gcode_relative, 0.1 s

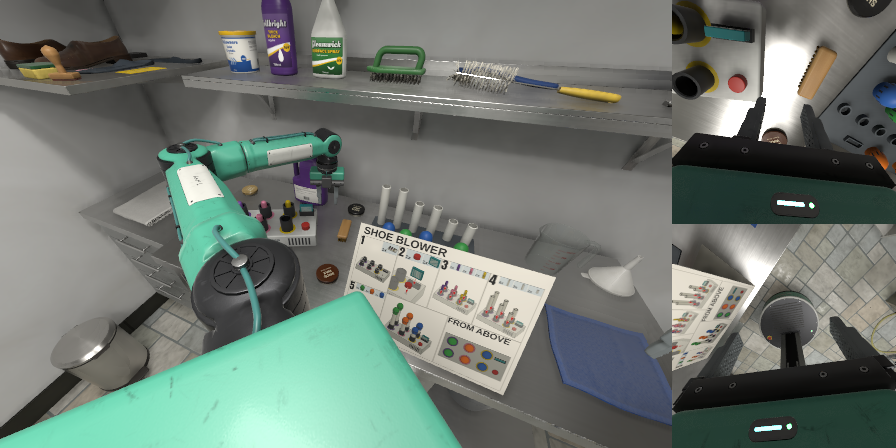R 499 -38 358, 0 0 -100, 0 -100 0, 110. L 359 725 178, -1 0 -100, 89 -45 -1, 44. Base. Head 65 40. Camera 90 80 660, 32 69 -65, 91 -42 0

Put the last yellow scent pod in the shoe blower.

T2 G91 G1 X16.4 Y-17.4 Z-3.4 A-0.1 B0.1 C-0.4 S44.4
